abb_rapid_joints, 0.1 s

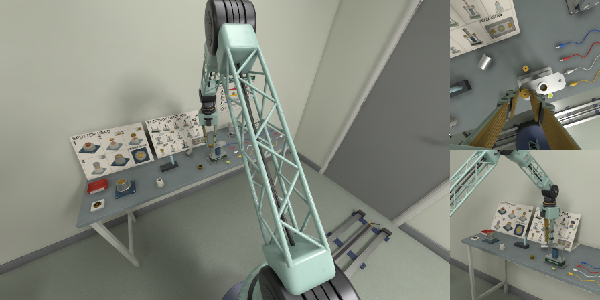R joints 12 45 88 0 47 -164, 877 -174 165, 0 0 -100, -45 -89 0, 33. Torso joints 153. Base. Camera 56 168 776, 69 -39 -61, -49 -87 0
MoveAbsJ [11.6,44.9,87.9,-0.2,47.3,-164.4], vmax, fine, tool0;
g_MoveTo 33.2;
Set_torso [152.7];
Set_base [0.0,0.0,0.0];

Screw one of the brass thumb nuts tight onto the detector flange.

MoveAbsJ [11.6,44.9,87.9,-0.2,47.3,-164.2], vmax, fine, tool0;
g_MoveTo 1.7;
